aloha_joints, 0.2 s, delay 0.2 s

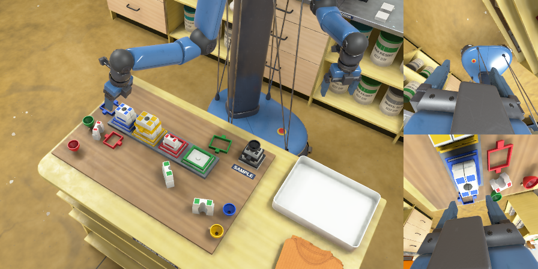R joints 70 5 104 -15 -101 -114, 165 -622 119, -19 -21 -96, 64 -77 5, 68. L joints -10 -15 124 0 -109 -1, 330 172 107, 0 0 -100, -19 -98 0, 94. Torso joints 668. Base. Camera 1173 -580 1188, -58 16 -80, 27 96 0
[-0.175, -0.264, 2.170, -0.002, -1.904, -0.019, 1.00, 1.229, 0.089, 1.821, -0.258, -1.760, -1.982, 0.73, 0.668, 0.000, 0.000, 0.000]

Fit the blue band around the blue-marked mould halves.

[-0.175, -0.264, 2.170, -0.002, -1.903, -0.019, 1.00, 1.431, 0.160, 1.569, -0.189, -1.593, -2.125, 0.73, 0.668, 0.000, 0.000, 0.000]
